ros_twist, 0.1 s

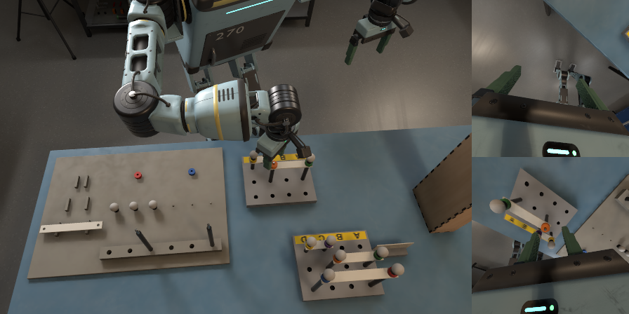R 513 -114 178, 0 0 -100, 41 -91 0, 45. L 332 300 229, 0 0 -100, 0 -100 0, 110. Base. Camera 881 -406 923, -47 23 -85, 44 90 0

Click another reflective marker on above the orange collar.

right_twist: {linear: {x: -0.061, y: -0.224, z: -0.067}, angular: {x: 0.00, y: 0.00, z: 0.00}}
right_gripper: {position: 0.045}
left_twist: {linear: {x: 0.000, y: 0.000, z: 0.000}, angular: {x: 0.00, y: 0.00, z: 0.00}}
left_gripper: {position: 0.110}
cmd_vel: {linear: {x: 0.000, y: 0.000}, angular: {z: 0.00}}
